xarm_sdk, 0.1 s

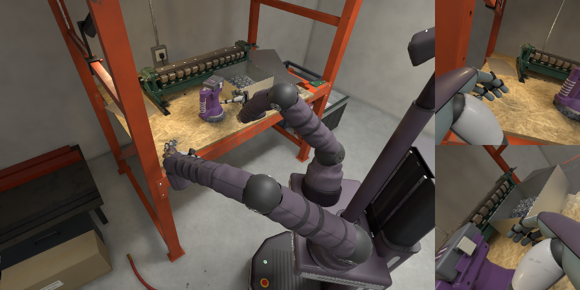R 542 -594 172, 91 -33 -24, -36 -93 -7, 114, tips 15 -24 137, 21 110 141, 4 110 141, -13 111 136, -28 109 119. L 668 -164 151, -23 -80 -55, -91 38 -18, 114, tips 15 24 137, 21 -110 140, 4 -109 140, -13 -110 136, -28 -111 118. Camera 392 591 922, 13 -72 -68, -99 -17 -1
right.set_servo_cartesian([541.8, -593.6, 172.0, -163.8, -75.8, -36.8])
right.set_gripper_position(850)
right.move_thumb(14.7, -24.4, 137.2)
right.move_index(20.8, 109.6, 140.5)
right.move_middle(4.2, 109.6, 140.5)
right.move_ring(-12.8, 110.6, 135.9)
right.move_little(-28.0, 108.8, 119.4)
left.set_servo_cartesian([668.1, -163.8, 150.7, -161.9, -54.9, -127.8])
left.set_gripper_position(850)
left.move_thumb(15.1, 24.5, 137.4)
left.move_index(21.2, -109.9, 140.5)
left.move_middle(4.0, -109.3, 140.5)
left.move_ring(-12.5, -110.0, 135.9)
left.move_little(-28.0, -111.1, 118.1)

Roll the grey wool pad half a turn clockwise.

right.set_servo_cartesian([531.0, -589.3, 178.8, -163.6, -75.9, -36.9])
right.move_thumb(15.0, -25.2, 137.1)
right.move_index(20.7, 110.1, 140.8)
right.move_middle(4.3, 110.3, 140.6)
right.move_ring(-12.1, 110.7, 135.7)
right.move_little(-28.5, 111.2, 117.6)
left.set_servo_cartesian([668.0, -163.7, 150.9, -162.0, -54.8, -127.8])
left.move_thumb(15.0, 24.4, 137.4)
left.move_index(21.9, -110.2, 140.6)
